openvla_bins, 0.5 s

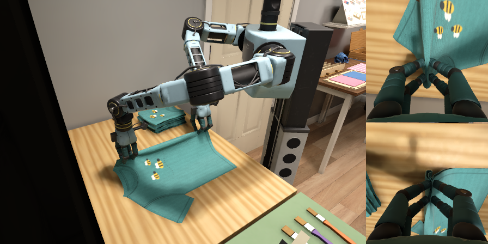R 76 31 1071, -3 85 53, 57 44 -69, 1, tips 18 0 130, 19 18 130, -19 15 130, -19 -2 130. L -209 132 895, -3 85 52, 58 44 -68, 0, tips 19 7 131, 19 -9 131, -19 -7 132, -19 10 132. Base. Camera 651, 0 -87 -50

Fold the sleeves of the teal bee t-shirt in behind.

125 120 127 130 127 128 0 128 128 128 128 128 128 128 128 128 128 128 128 126 122 125 130 127 129 0 128 128 128 128 128 128 128 128 128 128 128 128 128 128 128
